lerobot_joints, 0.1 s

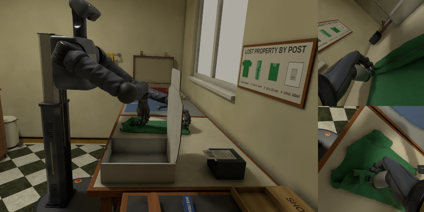R joints 63 16 -90 100 64 -77 -3, 386 23 41, -2 -43 -90, 4 90 -43, 0, tips 16 43 122, 21 59 125, 5 58 125, -12 53 122, -28 54 109. L joints 47 21 -60 59 113 -32 -84, 658 18 34, 35 -38 -86, -26 84 -48, 0, tips 16 -44 123, 21 -57 126, 4 -56 125, -12 -51 122, -28 -53 110. Torso joints 689. Base. Camera 495 -1186 442, 0 97 -23, 100 1 5
{"right_j1.pos": 62.8, "right_j2.pos": 15.7, "right_j3.pos": -89.5, "right_j4.pos": 100.5, "right_j5.pos": 63.6, "right_j6.pos": -76.7, "right_j7.pos": -2.5, "right_grip.pos": 0, "right_thumb_x.pos": 16.3, "right_thumb_y.pos": 42.9, "right_thumb_z.pos": 121.8, "right_index_x.pos": 20.6, "right_index_y.pos": 58.8, "right_index_z.pos": 125.4, "right_middle_x.pos": 4.6, "right_middle_y.pos": 57.7, "right_middle_z.pos": 124.8, "right_ring_x.pos": -12.5, "right_ring_y.pos": 52.7, "right_ring_z.pos": 121.8, "right_little_x.pos": -28.0, "right_little_y.pos": 54.4, "right_little_z.pos": 109.5, "left_j1.pos": 47.5, "left_j2.pos": 21.0, "left_j3.pos": -59.7, "left_j4.pos": 58.9, "left_j5.pos": 112.9, "left_j6.pos": -31.8, "left_j7.pos": -84.2, "left_grip.pos": 0, "left_thumb_x.pos": 15.9, "left_thumb_y.pos": -43.6, "left_thumb_z.pos": 122.6, "left_index_x.pos": 21.4, "left_index_y.pos": -57.2, "left_index_z.pos": 125.6, "left_middle_x.pos": 4.2, "left_middle_y.pos": -55.6, "left_middle_z.pos": 124.5, "left_ring_x.pos": -12.1, "left_ring_y.pos": -51.0, "left_ring_z.pos": 121.6, "left_little_x.pos": -27.9, "left_little_y.pos": -52.9, "left_little_z.pos": 109.6, "t1.pos": 689.0, "forward.pos": 0.0, "left.pos": 0.0, "turn_left.pos": 0.0}

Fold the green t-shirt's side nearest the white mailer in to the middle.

{"right_j1.pos": 62.5, "right_j2.pos": 14.0, "right_j3.pos": -90.3, "right_j4.pos": 98.9, "right_j5.pos": 62.5, "right_j6.pos": -77.4, "right_j7.pos": -1.5, "right_grip.pos": 0, "right_thumb_x.pos": 17.7, "right_thumb_y.pos": 59.5, "right_thumb_z.pos": 114.3, "right_index_x.pos": 20.3, "right_index_y.pos": 44.8, "right_index_z.pos": 120.2, "right_middle_x.pos": 4.8, "right_middle_y.pos": 51.4, "right_middle_z.pos": 121.9, "right_ring_x.pos": -12.5, "right_ring_y.pos": 52.5, "right_ring_z.pos": 121.7, "right_little_x.pos": -27.9, "right_little_y.pos": 54.7, "right_little_z.pos": 109.5, "left_j1.pos": 45.5, "left_j2.pos": 20.6, "left_j3.pos": -56.5, "left_j4.pos": 57.9, "left_j5.pos": 115.1, "left_j6.pos": -33.1, "left_j7.pos": -88.9, "left_grip.pos": 0, "left_thumb_x.pos": 15.8, "left_thumb_y.pos": -49.2, "left_thumb_z.pos": 120.7, "left_index_x.pos": 20.8, "left_index_y.pos": -50.0, "left_index_z.pos": 122.9, "left_middle_x.pos": 4.3, "left_middle_y.pos": -53.8, "left_middle_z.pos": 123.6, "left_ring_x.pos": -12.1, "left_ring_y.pos": -51.0, "left_ring_z.pos": 121.7, "left_little_x.pos": -27.9, "left_little_y.pos": -52.9, "left_little_z.pos": 109.6, "t1.pos": 689.0, "forward.pos": 0.2, "left.pos": 0.0, "turn_left.pos": 0.0}
